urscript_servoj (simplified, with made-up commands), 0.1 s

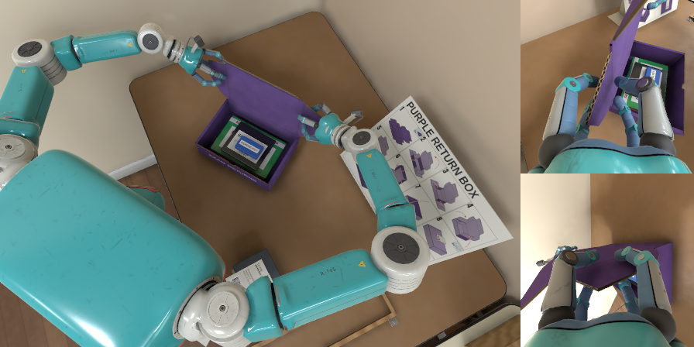R joints 84 63 -96 86 -15 31 -37, 574 -170 197, 28 80 -53, -79 -12 -60, 32, tips 0 -23 123, 23 0 123, 0 23 123, -23 0 123. L joints 60 55 -58 91 -70 38 -84, 568 127 197, 31 -79 -53, -51 -61 60, 32, tips 0 23 123, 23 0 123, 0 -23 123, -22 0 123. Torso joints 414. Base. Camera 122 -297 1018, 28 18 -94, 53 -85 -1
right: servoj([1.4602, 1.0998, -1.6794, 1.5063, -0.2589, 0.5329, -0.6456])
right: rq_move(191)
right: set_thumb([0.000, -0.023, 0.123])
right: set_index([0.023, 0.000, 0.123])
right: set_middle([0.000, 0.023, 0.123])
right: set_ring([-0.023, 0.000, 0.123])
left: servoj([1.0509, 0.9632, -1.0041, 1.5909, -1.2184, 0.6624, -1.4709])
left: rq_move(190)
left: set_thumb([0.000, 0.023, 0.123])
left: set_index([0.023, 0.000, 0.123])
left: set_middle([0.000, -0.023, 0.123])
left: set_ring([-0.022, 0.000, 0.123])
set_torso([0.414])
set_base([0.000, 0.000, 0.0000])

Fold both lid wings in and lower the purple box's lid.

right: servoj([1.5048, 1.1217, -1.7397, 1.6249, -0.2689, 0.3424, -0.5521])
right: rq_move(190)
right: set_middle([0.000, 0.022, 0.123])
left: servoj([1.1176, 1.0052, -1.1274, 1.6971, -1.4360, 0.5119, -1.1441])
left: set_index([0.023, 0.000, 0.124])
left: set_middle([0.000, -0.023, 0.124])
left: set_ring([-0.023, 0.000, 0.124])
set_base([0.000, 0.000, -0.0005])
